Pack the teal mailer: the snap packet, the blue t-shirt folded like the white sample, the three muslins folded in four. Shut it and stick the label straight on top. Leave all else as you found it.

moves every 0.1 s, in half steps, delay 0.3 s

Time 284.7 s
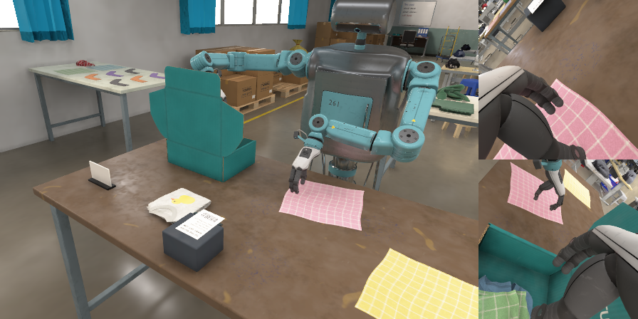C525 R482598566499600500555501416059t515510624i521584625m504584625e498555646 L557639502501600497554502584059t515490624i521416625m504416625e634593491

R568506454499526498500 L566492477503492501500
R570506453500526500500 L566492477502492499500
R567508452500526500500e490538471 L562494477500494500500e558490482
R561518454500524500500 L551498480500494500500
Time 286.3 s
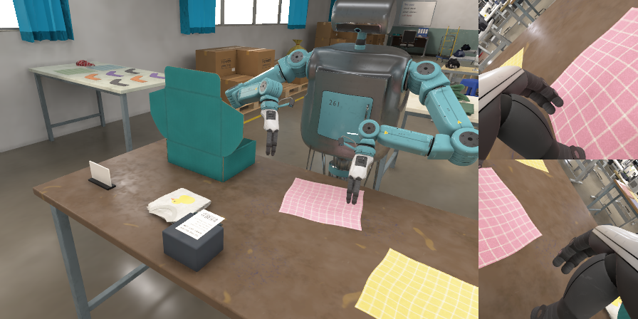C525 R533616526500600500490500401060t515509624i521584625m504584625e500588613 L599639487499600498537502593060t515491624i521416625m504416625e675591482

R539546461500512500500 L500506500
R542548462498512501500
R542548462498512501500 L500504500
R541546460498512501500 L500504500
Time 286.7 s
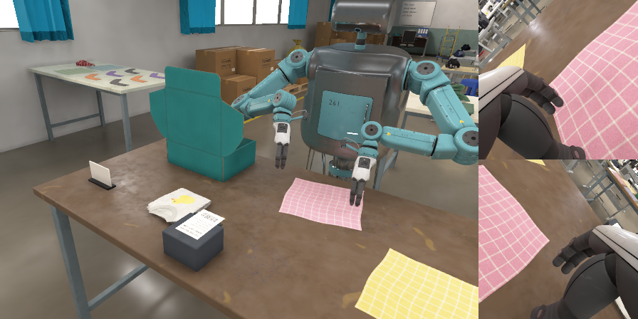C525 R542625517500600500479500402060t515509624i521584625m504584625e508597601 L600640487499600499536502593060t515491624i521416625m504416625e677590482

R541546460498512501500 L500506500
R541546460498512501500 L500506500
R537542463499512498500
R523526477499508498500
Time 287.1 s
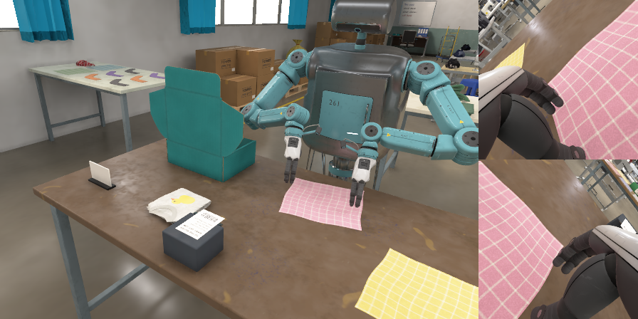C525 R551635509499600499470499405060t515509624i521584625m504584625e517605593 L600641487500600499536502593060t515491624i521416625m504416625e678590482

hold
hold
hold
hold
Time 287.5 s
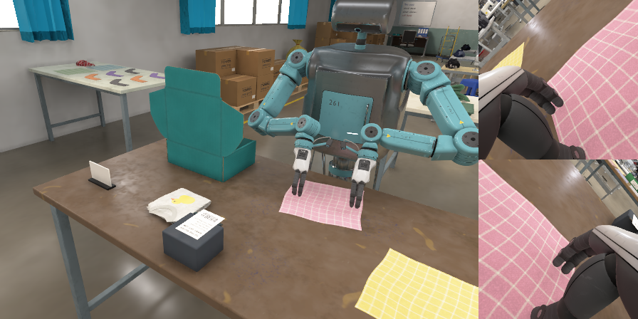C525 R558642503500600499464499407060t515509624i521584625m504584625e526609586 L601642487500600499536501593060t515491624i521416625m504416625e678591482

hold
hold
L501500497
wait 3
R501516497 L497514499499500498500
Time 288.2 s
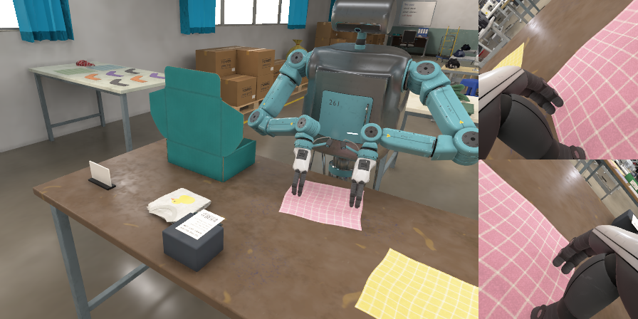C525 R557642503500600499464499407060t515509624i521584625m504584625e526609586 L600642487499600499536502593060t515491624i521416625m504416625e678591482

R501528497 L497528499498500497500
R502524499 L497524499
R500512500 L498512501
R500506500 L500506500
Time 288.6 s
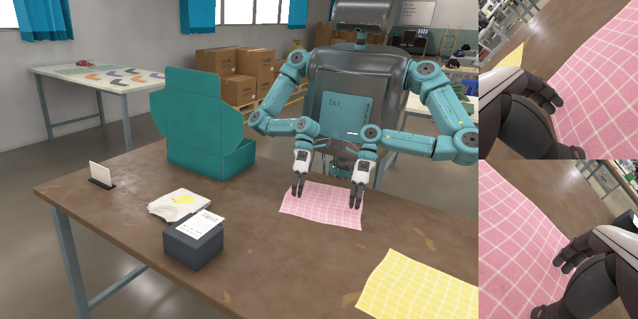C525 R557644503500600499464499407060t515509624i521584625m504584625e527609587 L600644486500600498536502593060t515491624i521416625m504416625e678591482

R500504500e494498499 L500506500
R500504500
hold
hold
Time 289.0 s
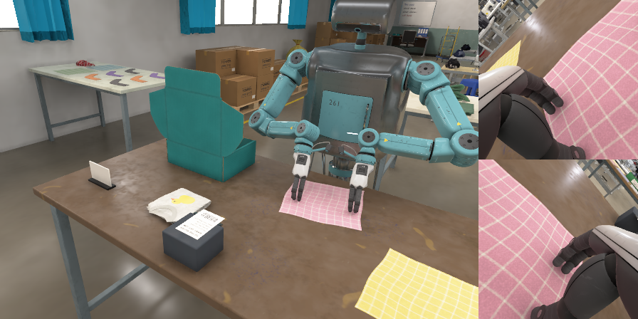C525 R557646503500600499464499407060t515509624i521584625m504584625e527610587 L600646486501600498536502593060t515491624i521416625m504416625e677592483

Rt500505500i500495500m500495500 Lt500494500i500506500m500505500
hold
Ri500495500 L502502499m500505500
Rt500505500i500495500m500495500 Lt500495500i500505500m500505500
Rt500505500i500495500m500495500 Li500505500m500505500
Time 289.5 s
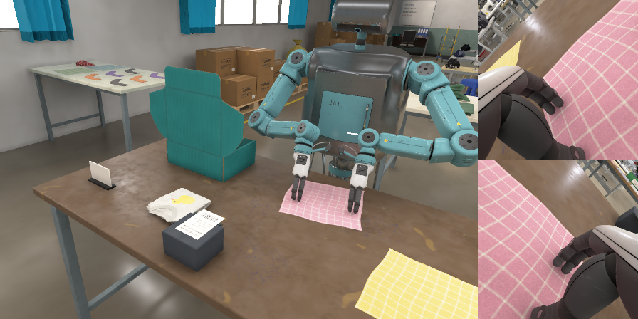C525 R557646502500600499464499407059t515509624i521583625m504583625e527610587 L600646486501600498536502593058t515490624i521417625m504416625e677593483

Ri500495500m500495500 Lt500496500i500505500m500505500
Rt500505500i500495500m500495500 Lt500496500i500504500m500505500
Rt500505500i500495500m500495500 Lt500496500i500504500m500505500
Rt500505500i500495500m500495500 Lt500496500i500504500m500505500
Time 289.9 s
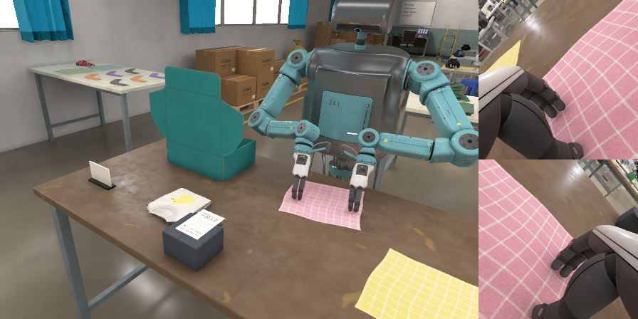C525 R558646503500600499464499407049t515512624i521576625m504577625e527610587 L600646486501600498536502593046t515485624i521424625m504423625e677593483

Rt500505500i500495500m500495500 Lt500496500i500504500m500505500
Rt500505500i500495500m500495500 Lt500496500i500504500m500505500
Rt500505500i500495500m500495500 Lt500496500i500504500m500505500
Rt500506500i500495500m500495500 Lt500495500i500504500m500505500
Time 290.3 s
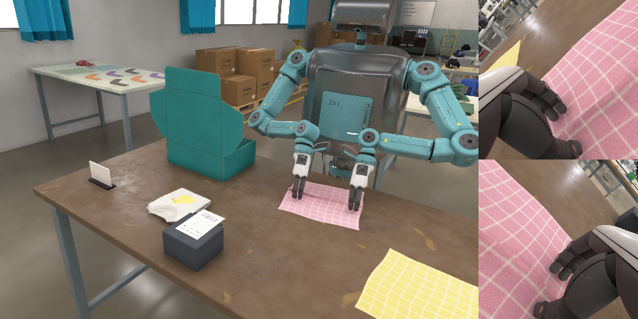C525 R558646503500600499464499407040t515515624i521571625m504571625e527610587 L600646486501600498536502593038t515482624i521429625m504429625e677593483

Rt500506500i500494500m500495500 Li500504500m500505500
Rt500506500i500494500m500495500 Lt500495500i500504500m500505500
Rt500506500i500494500m500495500 Lt500495500i500504500m500505500
Rt500507500i500494500m500495500 Lt500495500i500504500m500506500
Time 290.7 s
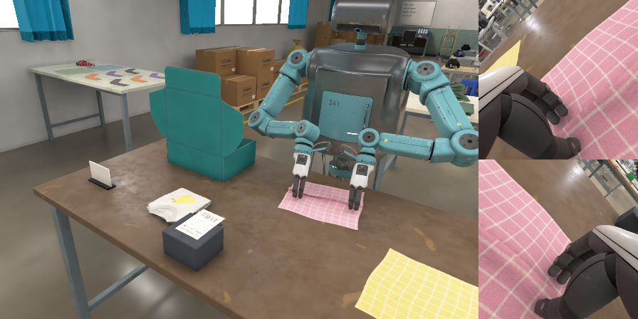C525 R558646503500600499464499407031t515519625i521565626m504565625e527610587 L600646486501600498536502593029t515479624i521434625m504435625e677593483

Rt500507500i500494500m500495500 Lt500495500i500504500m500506500
Rt500507499i500493499m500495500 Lt500495500i500504500m500506500
Rt500507499i500493499m500495500 Lt500495500i500504500m500506500
Rt500507500i500494499m500495500 Lt500494500i500504500m500506500
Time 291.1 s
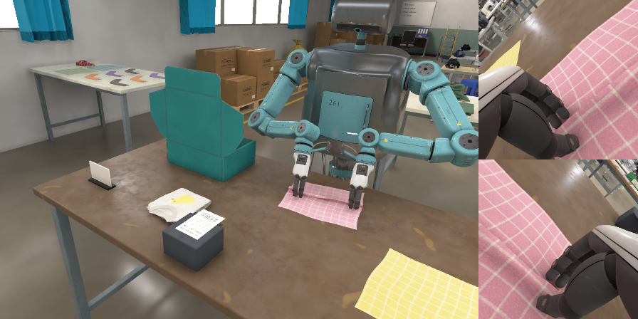C525 R558646503500600499464499407019t515524625i521558626m504559625e527610587 L600646486501600498536502593019t515474624i521439625m504442626e677593483

Ri500496499m500495500 Lt500494500i500505500m500506499
Rt500505500i500496499m500495500 Lt500494500i500505500
Rt500507500m500495500 Lt500494500i500505500
Rt500507500 Lt500494500i500505500
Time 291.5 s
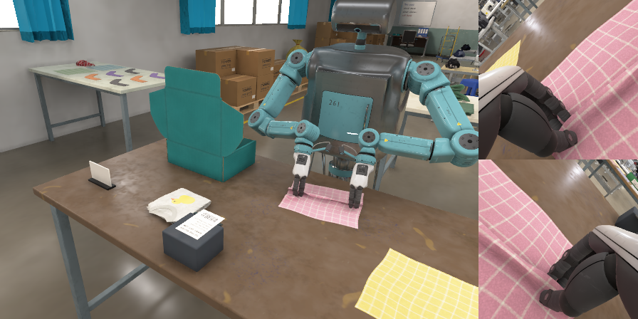C525 R558646503500600499464499407005t515531624i521550625m504553625e527610587 L600646486501600498536502593008t515470625i521444625m504449626e677593483

Rt500506499i499499500m501498499 Lt500493499i500506499m500501500
Rt501513496i499494498m501495498 Lt500492499
Rt501519493i498489495m501493496 Lt500493498
Rt502521493i498488495 Lt501487496i499508497m500504498
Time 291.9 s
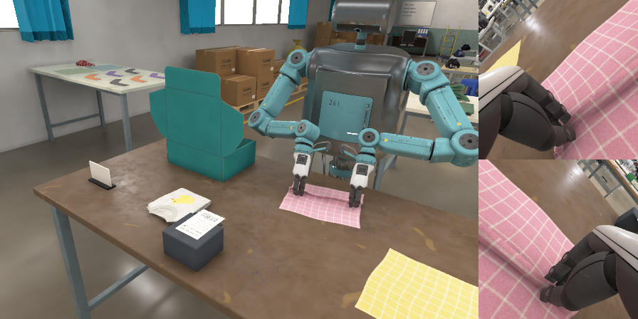C525 R558646502500600499464499407000t515534626i522548625m504548626e527610587 L600646486501600498536502593000t515465625i521448626m504453625e677593483

Lt501481493i498512495m501507497
Lt501480493i498513495
hold
Lm500506497
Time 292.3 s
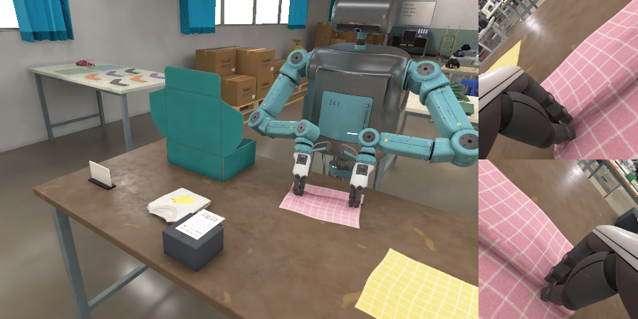C525 R558646502500600499464499407000t515535625i520548625m504547626e527610587 L600646486501600498536502593000t516463625i522449626m504452626e677593483

L500504500
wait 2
R500494500 L500492500
R501480502 L498478501
R500462507500504500500 L496462501500504500500
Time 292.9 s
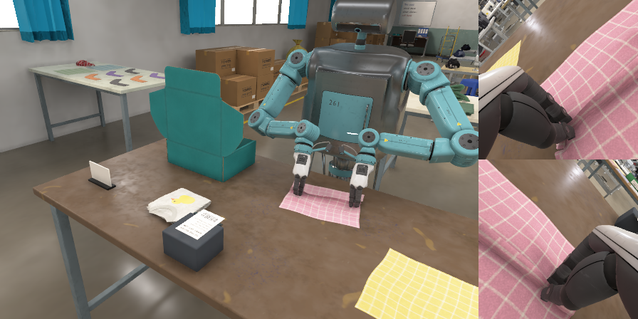C525 R558646502500600499464499407000t515535625i517548625m504547626e527610587 L600646486501600498536502593000t515463625i521450626m504453625e677593483

R500450514500508500500 L494450502503508501500e499474484
R501446516502508499500 L493444500503510501500e499468481
R501444516503508501500 L492444503503512501500
R501444519503510501500 L491446504503514501500
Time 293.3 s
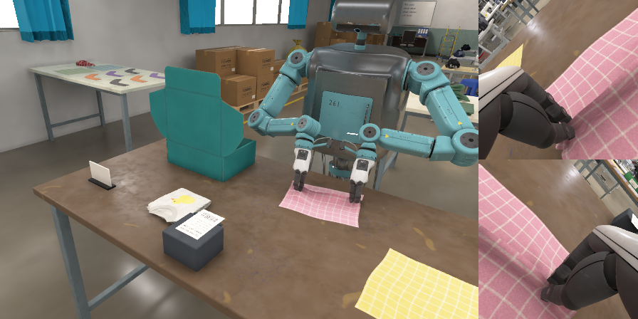C525 R558641503500600499462499407000t515535625i517548625m504547626e526609586 L599641487501600498538502592000t515463625i521450626m504453625e677591482

R503446522502510499500 L491446504503516501500
R503446522500510500500 L491446504500518500500
R502446521500508500500 L492446506500518500500
R500446522500508500500e499486477 L492446506500516500500
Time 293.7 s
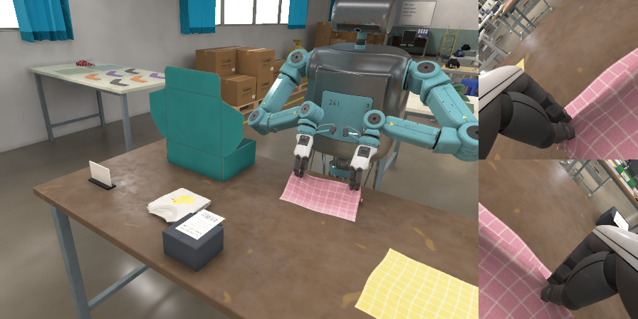C525 R558629507500600500456500410000t515535625i517548625m504547626e526608584 L598629487500600500547500588000t516463625i521450626m504454625e676585479

R502450521501508502500e498484475 L490448507500516500500
R502468513501506502500e499488481 L493468504500510500500
hold
L500500500
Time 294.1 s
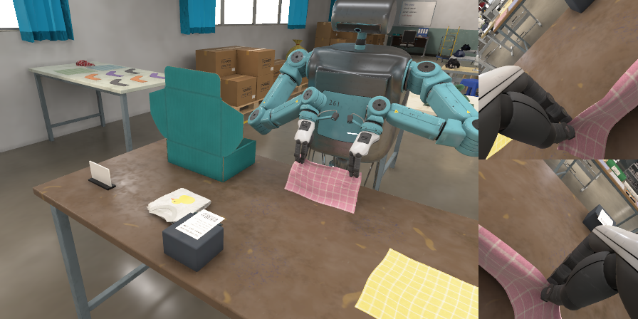C525 R558617512500600499450500413000t515535625i517548625m504547626e526606580 L596617488500600500557500582000t516463625i521450626m504454625e676580476

hold
hold
hold
hold
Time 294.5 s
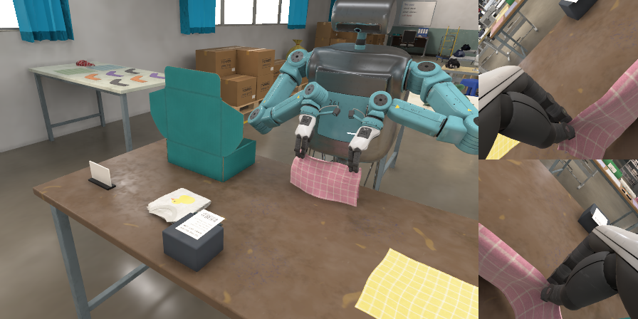C525 R558615513500600500449500414000t515535625i517548625m504547626e526604578 L595614489500600500560500580000t516462625i521450626m504454625e675578475

hold
hold
hold
hold
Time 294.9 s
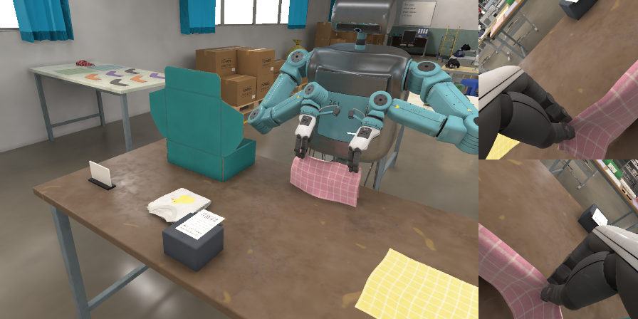C525 R558615513500600500449500414000t515535625i517548625m504547626e526604578 L595614489500600500560500580000t516462625i521450626m504454625e675578475

hold
hold
hold
hold
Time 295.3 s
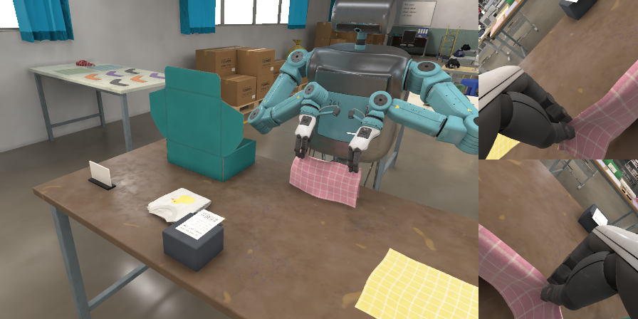C525 R558615513500600500449500414000t515535625i517548625m504547626e526604578 L595614489500600500560500580000t516462625i521450626m504454625e675578475

hold
hold
hold
hold
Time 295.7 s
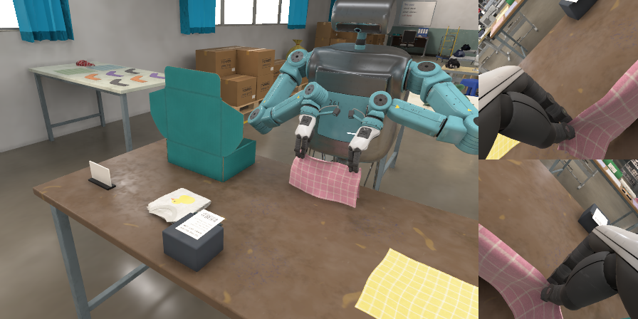C525 R558615513500600500449500414000t515535625i517548625m504547626e526604578 L595614489500600500560500580000t516462625i521450626m504454625e675578475

hold
R498520497 L498522497
R496540493 L496542493
R490542485502500499500 L489542483502500499500e505508504
R483532475503500498500 L483530475503500498500
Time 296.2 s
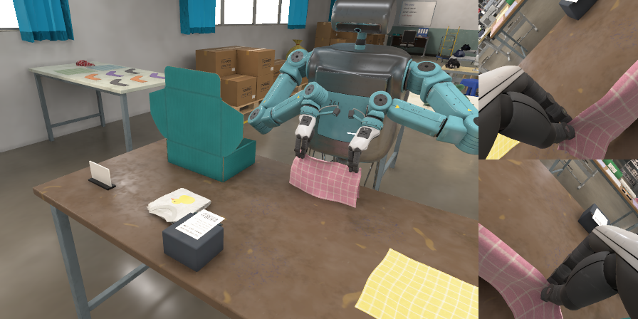C525 R558615513500600500449500414000t515535625i517548625m504547626e526604578 L595615489500600500560500580000t516462625i521450626m504454625e675578475

R479526469503500498500 L480526470
R479526469502500496500 L479526469503500498500
R480526470502500496500 L480526467503500498500
R480526470503500498500 L481524469504500499500
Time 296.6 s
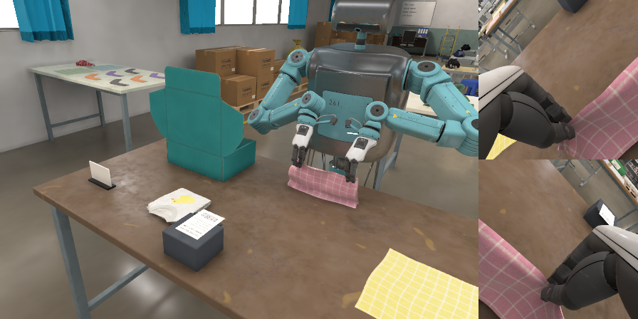C525 R556623509501600502449502414000t515535625i517548625m504547626e526606581 L593623485501600501560498580000t516462625i521450626m504454625e675580476

R480524470503500498500 L480524470
R480524470 L480526470503500498500
R480526470502500499500 L480526470503500498500
R480526470503500498500 L480526470503500498500
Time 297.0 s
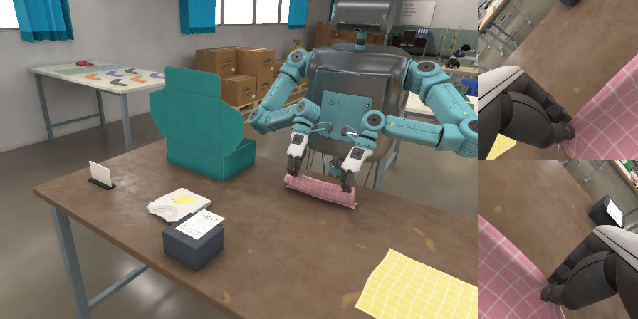C525 R551629503503600505449505414000t515535625i517548625m504547626e526605580 L588628478503600504560495580000t516462625i521450626m504454625e674581477

R480526470503500498500 L480524470
R480524470503500498500 L480526470503500498500
R480524470 L480526470
R480526470502500496500 L480524470503500498500e479498497
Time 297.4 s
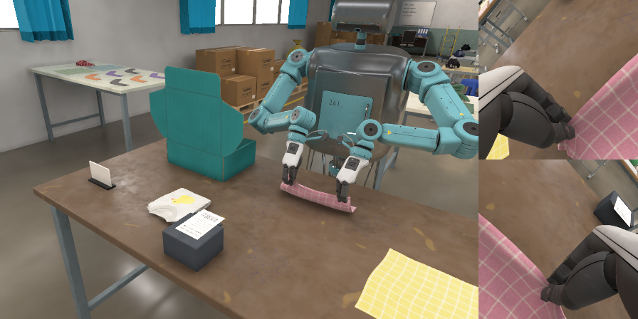C525 R547634497504600507449508414000t515535625i517548625m504547625e526605578 L584634472505600507560492580000t516462625i521450626m504454625e670583477

R480526470 L480524470503500498500
R480526470503500498500 L480524470503500498500
R480524470 L480526470
R482524474502500499500e504486481 L481524472502500499500
